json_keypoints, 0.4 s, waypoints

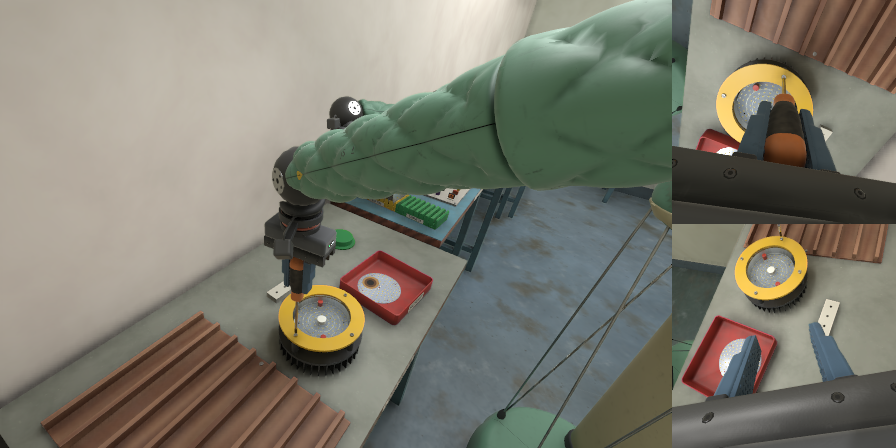R 834 -241 265, 7 71 -70, 99 -10 0, 50. L 883 78 230, 0 0 -100, 92 -40 0, 27. Base. Camera 841 551 658, -2 -85 -53, -100 -3 9
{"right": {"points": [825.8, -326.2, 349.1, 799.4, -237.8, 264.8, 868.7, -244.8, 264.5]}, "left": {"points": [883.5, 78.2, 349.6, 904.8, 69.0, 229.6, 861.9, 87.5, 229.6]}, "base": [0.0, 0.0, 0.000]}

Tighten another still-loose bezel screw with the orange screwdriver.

{"right": {"points": [825.7, -326.3, 349.1, 799.3, -237.9, 264.8, 868.6, -244.9, 264.5]}, "left": {"points": [883.3, 77.1, 340.4, 891.7, 71.9, 220.4, 874.3, 82.6, 220.5]}}
